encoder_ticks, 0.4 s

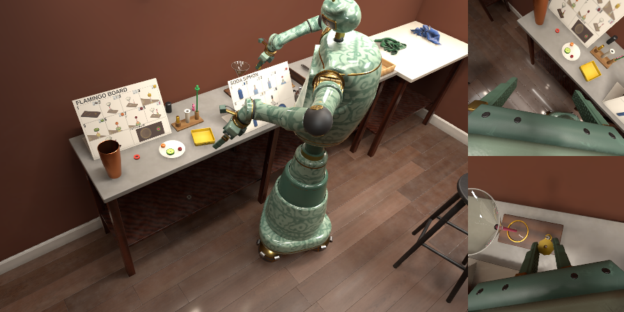R joints 33 83 -60 104 67 -53 -113, 410 -499 162, 41 -12 -90, -28 -96 0, 27. L joints 1 107 -15 131 76 -48 -116, 404 389 327, 55 -5 -83, -8 -100 0, 110. Torso joints 472. Base. Camera 141 1461 1289, 13 -71 -69, -97 -25 6
2421,2991,1363,3236,2806,1444,759,27,2056,3260,1874,3542,2914,1504,729,110,472,0,0,2048

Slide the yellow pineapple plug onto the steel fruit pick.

2436,2947,1370,3177,2825,1435,717,0,2058,3261,1872,3543,2913,1505,730,110,472,0,0,2048
